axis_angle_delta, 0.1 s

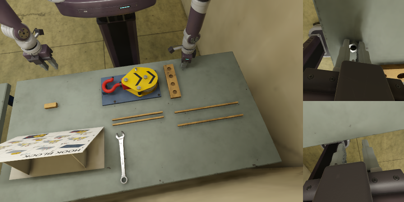R 266 -326 146, -1 0 -100, -1 -100 0, 35. L 268 354 14, 1 0 -100, 97 -24 1, 18. Base. Camera 812 81 816, -39 6 -92, 16 99 0

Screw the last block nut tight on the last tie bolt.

right position: 0.0 0.0 0.0
left position: 0.0 -0.2 1.4; rotation: -0.07 0.13 0.99 0.3; gripper: 0.0
base: 0.0 0.0 0.0
